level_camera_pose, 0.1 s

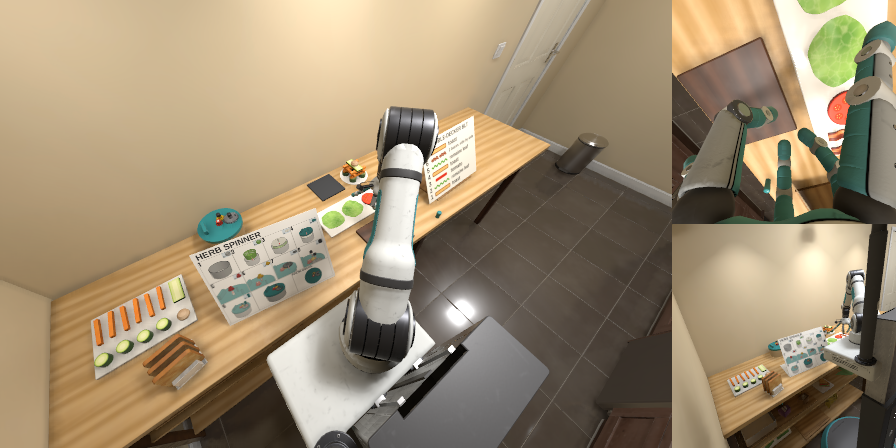R 185 764 709, -1 100 0, 63 1 78, 36, tips 0 -26 147, 110 -36 132, 16 21 147, -15 21 147, -113 -36 129. Base. Camera 1740, 0 79 61, 100 0 0
R546691427499600500563501578036t500500500i500500500m500500500r500500500l500500500 B500500500

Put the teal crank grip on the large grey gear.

R561693429499600500563501578036i503499497
